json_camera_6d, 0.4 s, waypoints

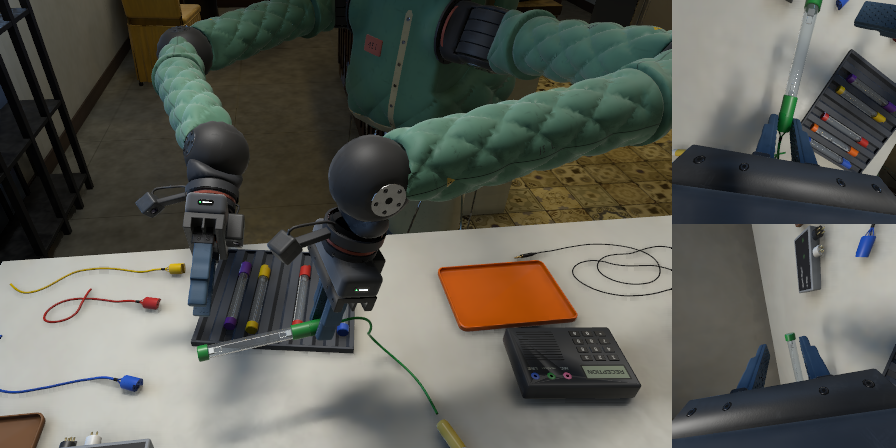R -165 94 601, 0 92 -39, -15 39 91, 42. L -17 122 617, -25 81 53, -30 -58 75, 18. Camera 1457, 1 -79 -61
{"right": {"position": [-0.165, 0.094, 0.601], "rotation": [-0.988, -0.063, -0.140, -0.154, 0.390, 0.908], "gripper": 0.042}, "left": {"position": [-0.017, 0.122, 0.617], "rotation": [-0.920, -0.034, -0.391, -0.299, -0.585, 0.754], "gripper": 0.018}}

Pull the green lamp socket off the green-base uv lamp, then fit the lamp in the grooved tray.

{"right": {"position": [-0.165, 0.099, 0.600], "rotation": [-0.988, -0.064, -0.139, -0.153, 0.391, 0.908], "gripper": 0.042}, "left": {"position": [-0.017, 0.115, 0.611], "rotation": [-0.920, -0.033, -0.391, -0.299, -0.584, 0.754], "gripper": 0.000}}
